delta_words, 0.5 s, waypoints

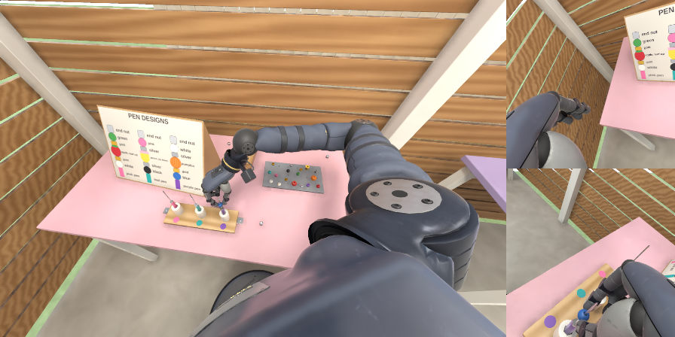R -107 493 249, 4 98 -20, -97 -1 -25, 4, tips 15 33 125, 16 59 126, 7 44 69, -10 41 61, -22 40 55. L -514 184 53, 0 100 0, 56 0 -83, 96, tips 15 12 123, 21 -106 124, 4 -106 125, -13 -107 122, -28 -104 102. Base. Head -34 52. Camera 626, 0 79 62, 100 0 0

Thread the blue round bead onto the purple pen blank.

R down 21 tipaway 0 close 4t500503499i500497499m500500500r500500500l500500500 L right 0 B500500500
